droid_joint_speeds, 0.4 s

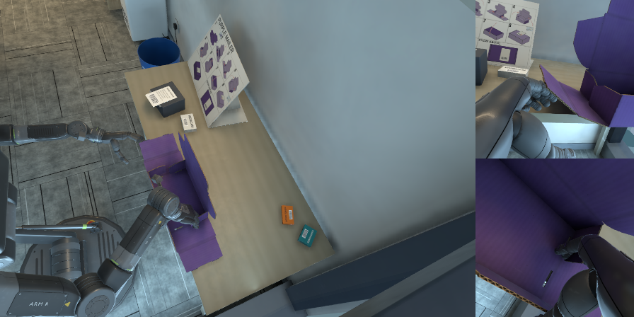R joints 42 14 -45 84 24 -94 31, 493 -102 817, -33 -16 -93, 93 10 -35, 96, tips 16 -9 122, 21 104 125, 4 106 125, -12 107 122, -28 104 102. L joints -22 21 3 108 83 -20 -14, 393 220 811, 46 -69 -56, -89 -31 -35, 74, tips 15 -2 124, 21 -92 125, 4 -92 125, -12 -92 121, -27 -94 108. Torso joints 324. Base. Camera 460 -434 1862, 27 44 -86, 94 -30 14

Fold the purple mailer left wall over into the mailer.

[0.00, 0.00, 0.00, -0.01, 0.00, 0.01, 0.00, 0.00, 0.000, 0.000, 0.000, 0.000, 0.000, 0.000, 0.000, 0.000, 0.000, 0.000, 0.000, 0.000, 0.000, 0.000, 0.000, 0.12, -0.40, 0.11, 0.53, -1.59, -0.67, 0.67, 0.22, 0.000, 0.000, 0.000, 0.000, 0.000, 0.000, 0.000, 0.000, 0.000, 0.000, 0.000, 0.000, 0.000, 0.000, 0.000, 0.003, 0.000, 0.000, 0.000]
